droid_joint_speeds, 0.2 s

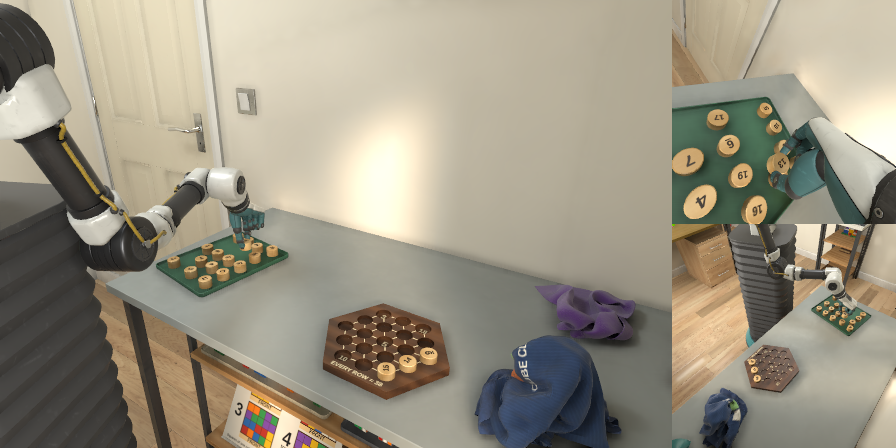R joints 13 5 85 6 -61 -2, 524 -263 843, 0 0 -100, 100 2 0, 15, tips 15 25 124, 15 67 125, 6 44 65, -10 40 58, -22 40 53. Torso joints 448. Base. Camera -492 -715 1359, 90 18 -40, 19 -98 -1

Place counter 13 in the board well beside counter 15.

[-0.36, 0.14, 0.42, -0.38, -0.11, 0.90, 1.00, 0.000, 0.000, 0.000, 0.000, 0.000, 0.000, 0.000, 0.000, -0.007, 0.000, 0.000, 0.000, -0.001, 0.001, -0.006, 0.000, 0.000, 0.000, 0.00]
